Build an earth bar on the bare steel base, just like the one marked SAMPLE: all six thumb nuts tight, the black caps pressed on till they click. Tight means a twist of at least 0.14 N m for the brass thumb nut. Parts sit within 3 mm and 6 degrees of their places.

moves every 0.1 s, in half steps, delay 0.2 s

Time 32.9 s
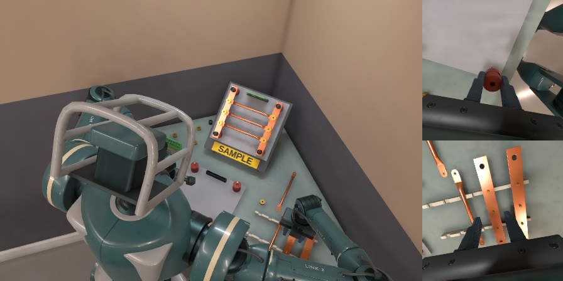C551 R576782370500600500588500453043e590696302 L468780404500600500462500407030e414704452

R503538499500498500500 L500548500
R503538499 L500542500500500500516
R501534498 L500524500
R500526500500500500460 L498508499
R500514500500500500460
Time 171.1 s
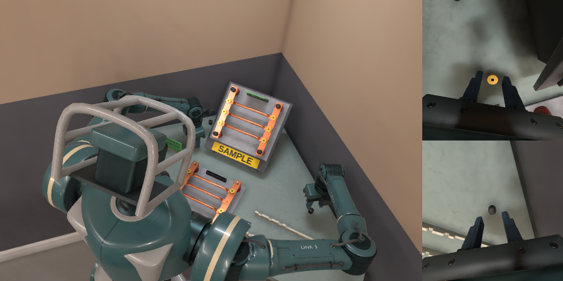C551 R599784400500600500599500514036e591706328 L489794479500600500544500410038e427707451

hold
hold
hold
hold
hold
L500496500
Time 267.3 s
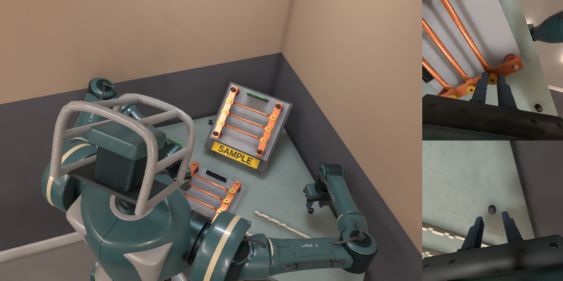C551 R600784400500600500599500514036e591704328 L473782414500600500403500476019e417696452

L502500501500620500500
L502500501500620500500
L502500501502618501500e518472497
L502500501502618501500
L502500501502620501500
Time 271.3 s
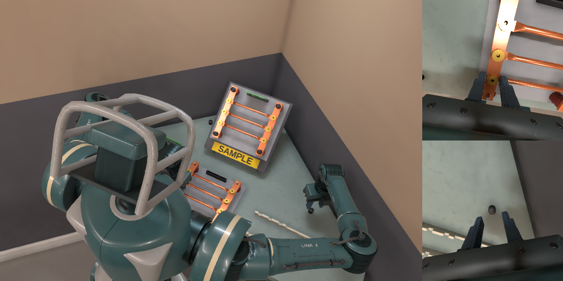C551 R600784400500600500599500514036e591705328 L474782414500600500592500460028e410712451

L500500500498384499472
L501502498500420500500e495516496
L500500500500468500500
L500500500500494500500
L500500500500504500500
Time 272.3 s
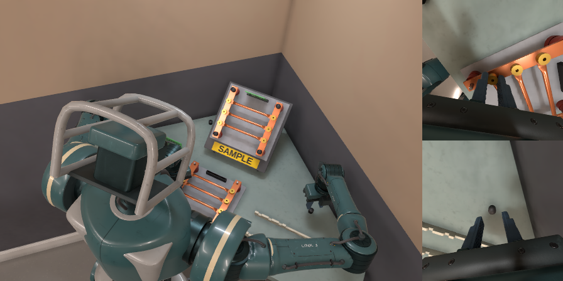C551 R600784400500600500599500514036e591705328 L473782414500600500595500530019e408717449

L500500500500614500500
L500500500502614501500e513472506
L500500500502614501500
L500500500502614501500
L500500500501614503500e513470506
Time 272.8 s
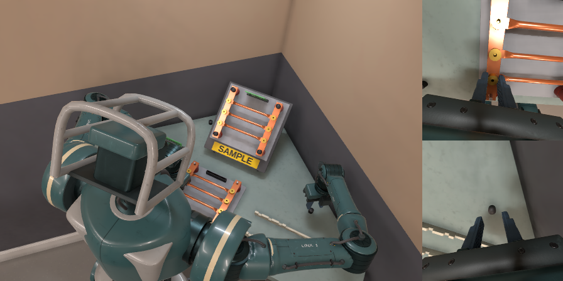C551 R600784400500600500599500514036e591705328 L474782414501600500574500433019e410710451

L500500500501614503500
L502500501502614501500
L502500501500614500500
L502500501502614501500e514474502
L502500501502614501500
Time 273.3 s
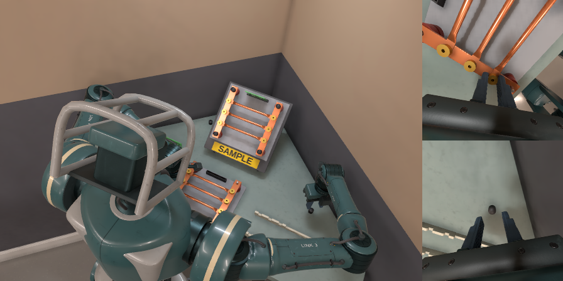C551 R600784400500600500599500514036e591705328 L473782414500600500477500403018e413703452

L502500501502612501500
L502500501500596500500e515474501
L500500500500578500500
L500500500500568500500
L500500500501562498500
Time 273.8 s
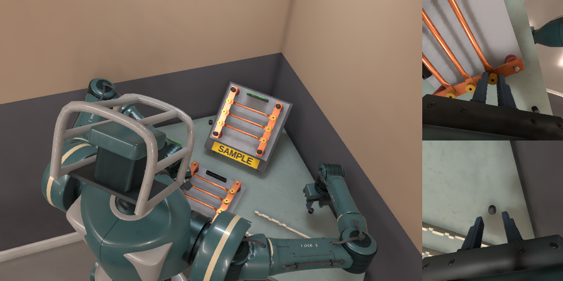C551 R599784400500600500599500514036e591705328 L473782414500600499406500467018e417696453

L500500500501548498500
L500500500500492500500
hold
hold
hold
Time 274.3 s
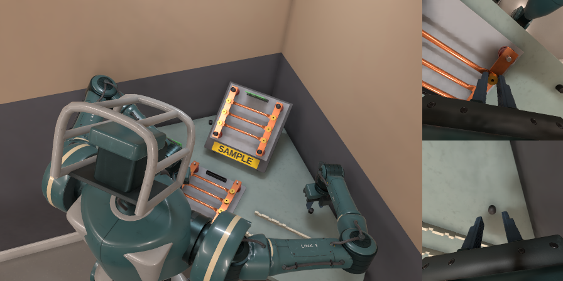C551 R600784400500600500599500514036e591705328 L473782414500600499400500504018e418694452

hold
R500514500 L500500500500500500515
R497530501 L500500500500500500513
R497538501
R497538501
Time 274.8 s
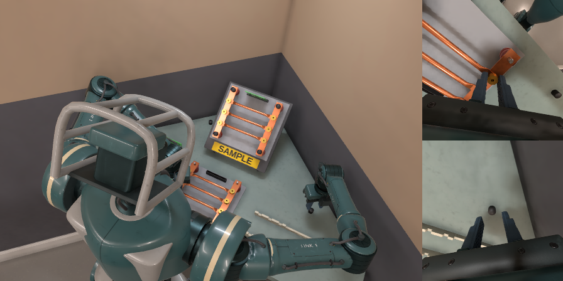C551 R600786400500600500599500514036e591705329 L473782414500600499400500500024e417695452

R500534500
R500526500500500500464 L499496502500498500500
R500514500 L499480508498492499500
L502464520496484501505
L507464551492470499500
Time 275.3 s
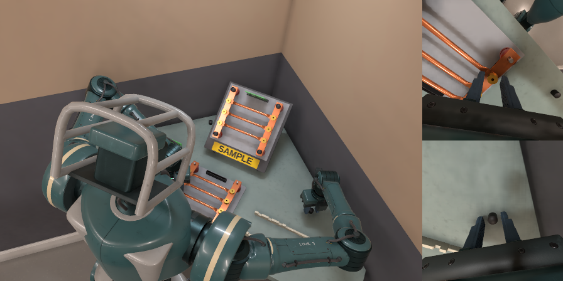C551 R599794400500600500599500514027e590709331 L473782414500600499400500498031e417694453

L511476583490456499500
L513488603489446496500e453498497
L515498608487438496500e461502498
L518504607486430491500e472514497
R498498499 L522508608485424489500e473522498
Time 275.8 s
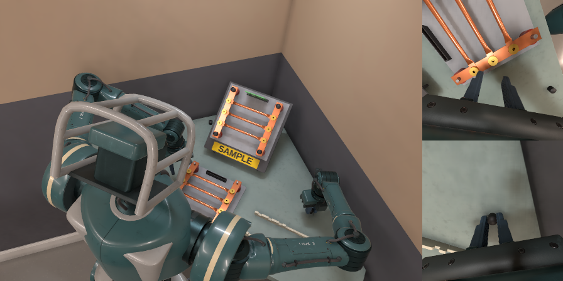C551 R599795400500600500599500514017e590709331 L476775433504600491407500462036e407691452

R493482502 L528508608486418485500e484522499
R481464506500496500500 L532506607489414484500e494516500
R453456516500492500500 L537506605491412482500
R424456526500488500500e500484513 L545504607494412479500
R408460531500484500500e498484527 L549504608498416480500
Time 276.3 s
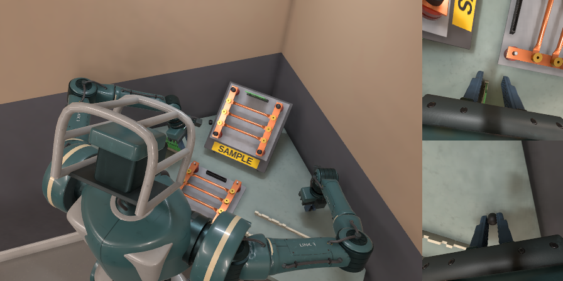C551 R596790401500600500599499516017e591708330 L483777462524596488458499409036e402696452

R403468533499484502500e495492534 L553506608500420481500
R401474533497482501500e492496544 L556508605504428482500
R400474535500478500500e489494553 L557508603506434483500
R398478534500478500500 L553510595506444487500
R398480534499480502500 L549514588508452490500
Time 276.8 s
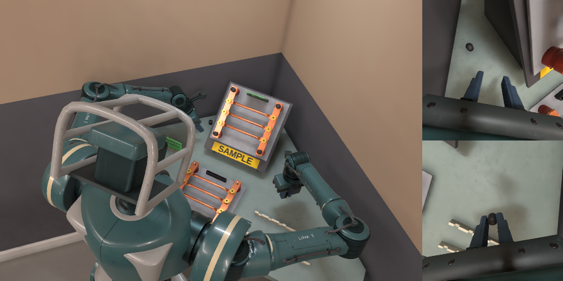C551 R571780410501600500595499531017e590705337 L497779491541591512530499405036e411700452

R398480536499480502500 L540516566507464492500
R398482534500482500500 L525520540506476496500
R403484532500484500500 L511514518
R410490530499488502500
R431498524499492502500 L503500499500500500500
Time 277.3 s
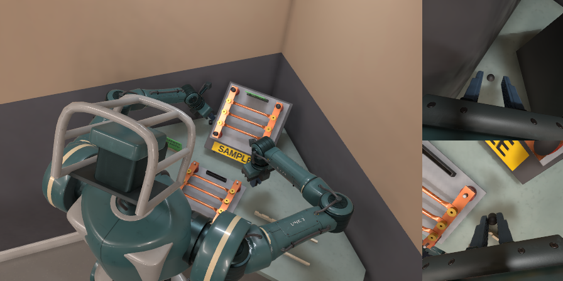C551 R544775419501600500588499548017e584705354 L506783509540587530561499421036e428707450

R455506515500494500500
R481506506
R495504503
hold
R500500500
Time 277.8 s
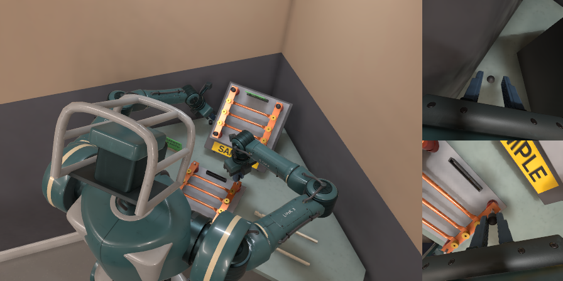C551 R531775423500600500585500553017e578706365 L507783509540587530562499421036e429708450

hold
R500504500
R500510500
R501512498
R500512500
R500512500
R500512500
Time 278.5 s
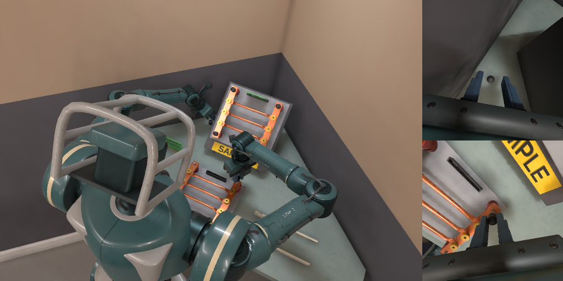C551 R531776423500600500585500553017e577707365 L507783509540587530561499421036e429708450

R500512500
R500512500
R500512500
R502510501
R502510501
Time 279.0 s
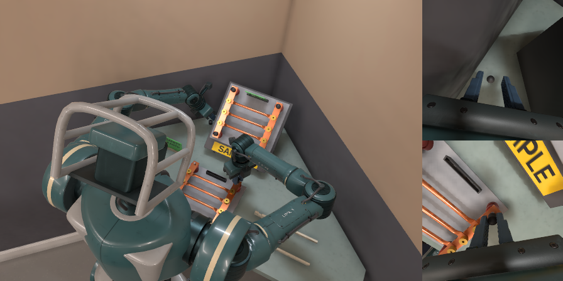C551 R531780423500600500585500553017e577709365 L507783509540587530561499421036e429708450

R500514500
R500512500
R500512500
R500512500
R500512500
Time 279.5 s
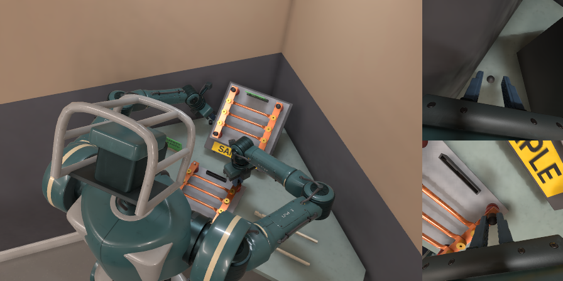C551 R531783423500600500585500553017e577710365 L507783509540587530561499421036e429708450

hold
hold
R500504500 L500516500
R500500500500500500515 L500532500
R500500500500500500513 L500540500
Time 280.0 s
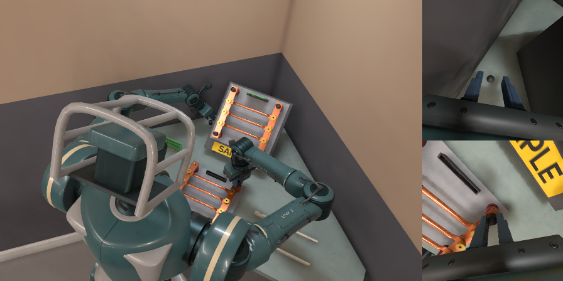C551 R531783423500600500585500553017e577711365 L507783509540587530561499421036e429708450

L500536500
L500532500502500501500
L500526500
L500516500
hold
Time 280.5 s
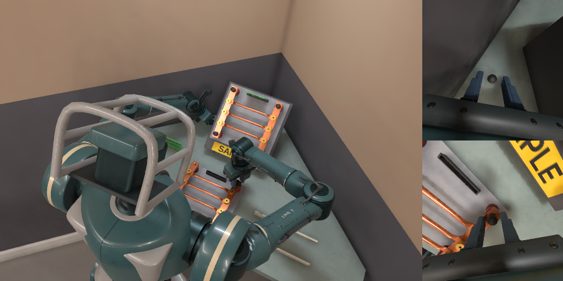C551 R531783423500600500585500553030e577711365 L506792509539587530561500421036e432714448

hold
L500500500500500500464
hold
hold
hold
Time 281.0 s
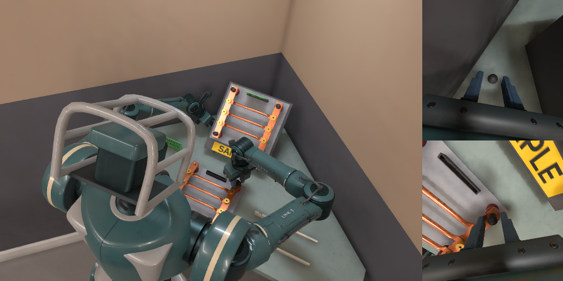C551 R531783423500600500585500553030e577711365 L506794509539587531561500421032e433716447

hold
hold
R500496500 L500496500
R500480500 L499478497e491476508
R507460498500500500520 L496456494
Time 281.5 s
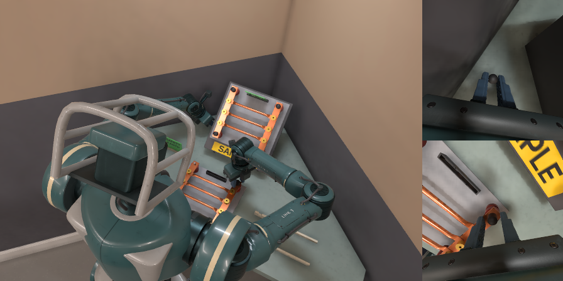C551 R531783423500600500585500553030e577711365 L507794509539587531561500421017e433716447

R532446492 L485438474
R560444484 L471434448
R581452478 L457446427
R591466473 L451466412498500499500e424436509
R592476475 L451478404498494499500
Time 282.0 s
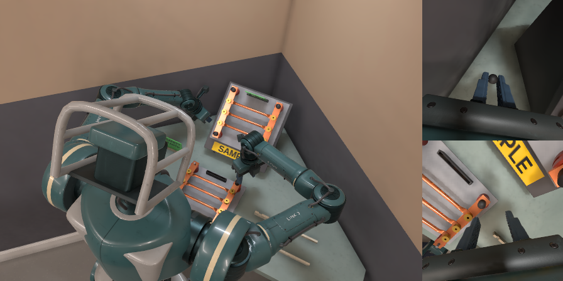C551 R540771421500600500585500553050e581705360 L502781501539586531562501421017e423703452

R585486477 L459484400498488499500
R564498483 L466488396497480501500
R542508488 L475486395497472501500
R518508495 L485484396500468500500e500500500
R507504498e501494496 L496486396500466500500e523502501
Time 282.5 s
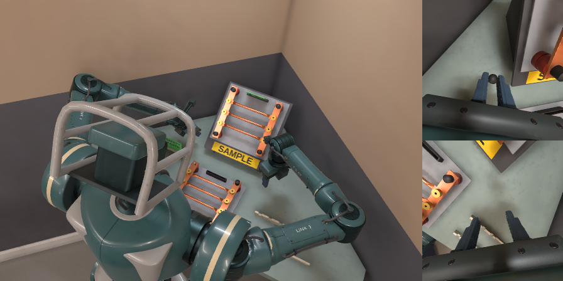C551 R561767415500600500585500553050e588701346 L491775475536587535570500429017e406692452

L502490398500468500500e543510504
L503496406500474500500e552512502
L504506430500482500500
L504514457500490500500
L501512479
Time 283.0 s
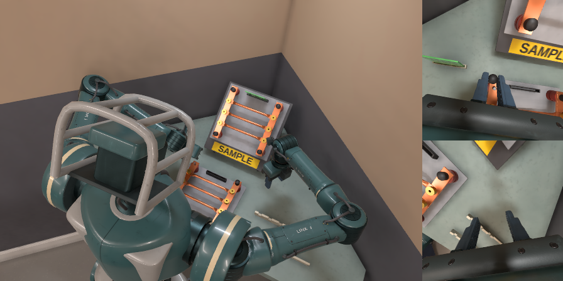C551 R562768415500600500585500553050e589700345 L490772449525586544587500450017e412693453

hold
L500500500
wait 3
L500502500
L500508500
L500512500
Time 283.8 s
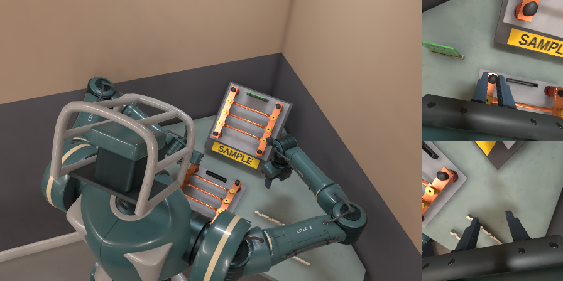C551 R562768415500600500585500553050e589700345 L490774445524586544588500453017e416696453

L500512500
L500512500
L500512500
L501512498
L501510498
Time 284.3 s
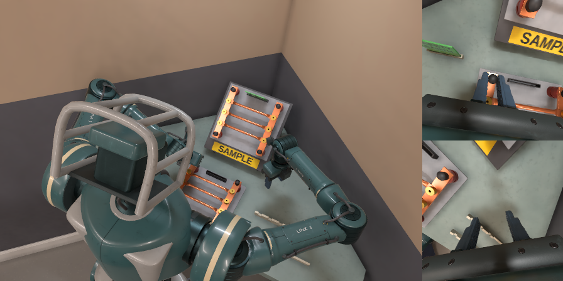C551 R562768415500600500585500553050e589700345 L490777445524586544588500453017e416698452

L500512500
L500512500
L500512500
L500510500
L500510500
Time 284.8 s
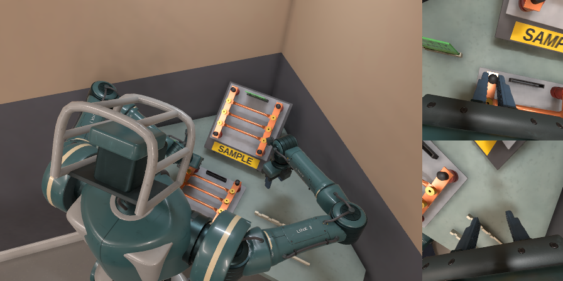C551 R562768415500600500585500553050e589700345 L490780445524586544588500453017e417700452

L500512500
L500512500
L500512500
L500514500
hold
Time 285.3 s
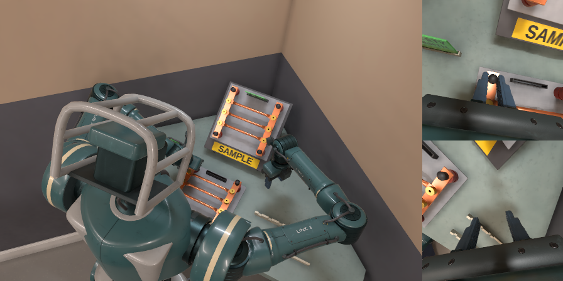C551 R562768414500600500585500553050e589700345 L490782445524586545588500453017e417702452

hold
L500506500
L500502500497500501515e499492502
L500500500497500501513e502494501
Le504496499
hold
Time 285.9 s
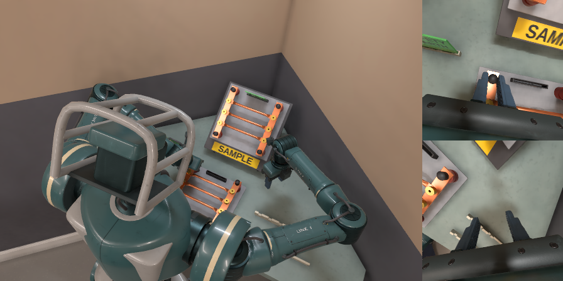C551 R562768414500600500585500553050e589701345 L490783445524586544588500453021e417702452

L498496499
L494480498498504499500
L485462495496510501506
L453464483492526506500
Re501500498 L418478469487540513500e405454494
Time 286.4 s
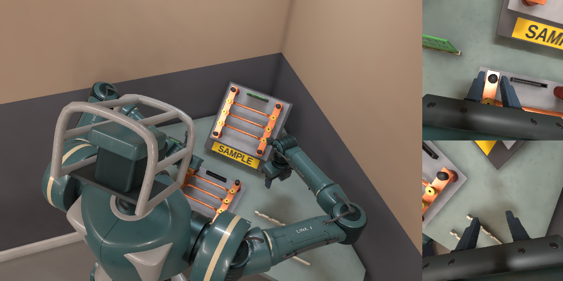C551 R562768415500600500585500553050e589701345 L490781445524587543588500452030e416700452

L397492460484554518500e390458483
L395502455481564521500e381480472
L393510454482570524500
L392514458485572527500e405486463
L392516458488572530500e416510460
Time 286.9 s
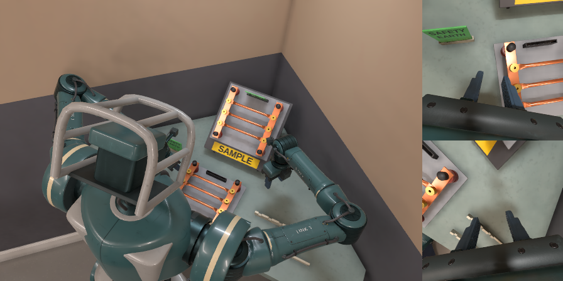C551 R562768414500600500585500553050e589701345 L469776436527594522562501421036e391691449

R500500500 L389518460492570531500e416536454
L390520464495562528500e420542449
Re498504499 L397522468499552523500e426538444
L421522476501536517500e447526455
Re500496500 L448522485502522513500e474514477
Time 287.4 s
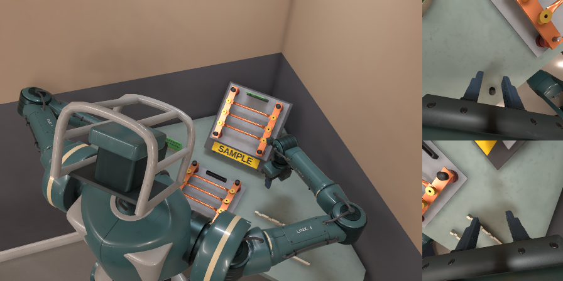C551 R562768415500600500585500553050e589701345 L440780426509600500502500400036e367695437

L475516494502512507500e489512488
hold
hold
L500500500
L500502500
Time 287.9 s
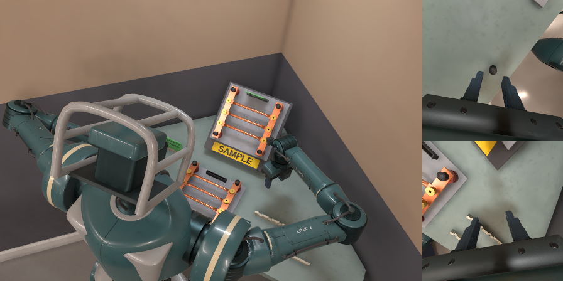C551 R562768415500600500585500553050e589701345 L428784422500600500482500402036e359699430

L500514500
L501526498
L501534498
L500536500
L500532500
L500526500e505514504
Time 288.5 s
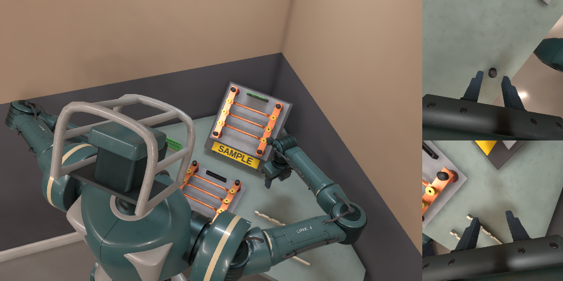C551 R562768415500600500585500553050e589701345 L428788422500600500483500402036e361701431

L501516498e502512501
Le500504500
hold
L499500502499500502464
hold
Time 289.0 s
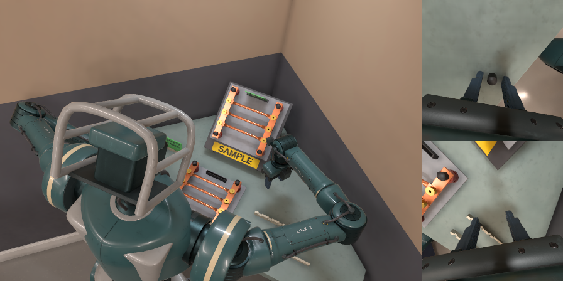C551 R562768415500600500585500553050e589701345 L428794421500600500483500402036e362704433

hold
hold
hold
hold
L500496500
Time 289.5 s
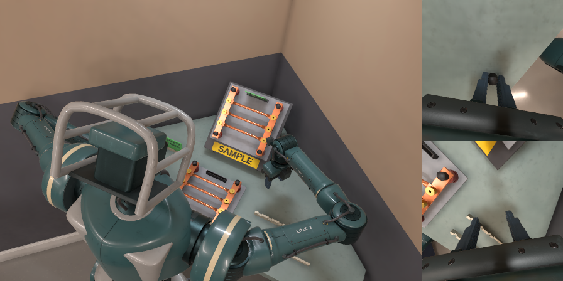C551 R562768415500600500585500553050e589701345 L428794422499600500483500402017e363704433

L503480499
L509460497500502500500
L532446493500504500500
L559440488500504500500
L582450481498504499500
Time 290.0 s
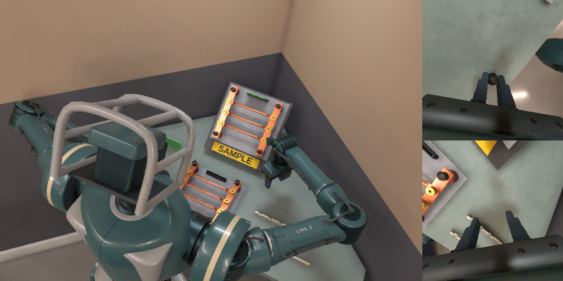C551 R562768415500600500585500553050e589701345 L429788421499600500482500402017e362702432

L596464477498506499500
L604478473500508500500
L604486471500508500500
L604488466501506498500e631508537
L602488464501508498500e627504525
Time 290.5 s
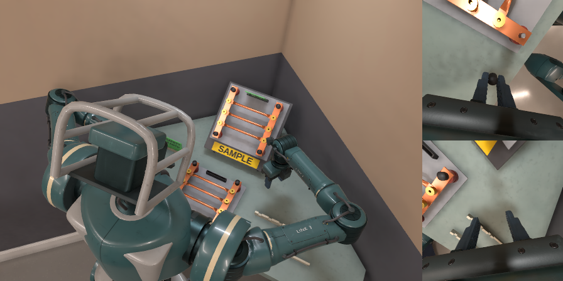C551 R562768415500600500585500553050e588701345 L453778416499600500476500403017e385703447

L600488457499508497500e627504510
L596488451498508499500e623508498
L593488446500508500500
L591488441500508500500
L586490438501508498500
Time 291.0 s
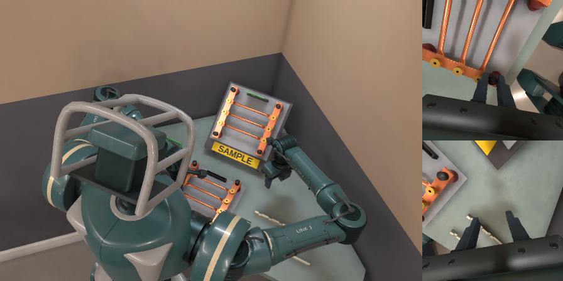C551 R562768415500600500585500553050e588701345 L479775404499600500469500405017e419705452

L586490436499506497500
L581494438498506499500
L574498442
L555506455501502498500
L537512472501502498500
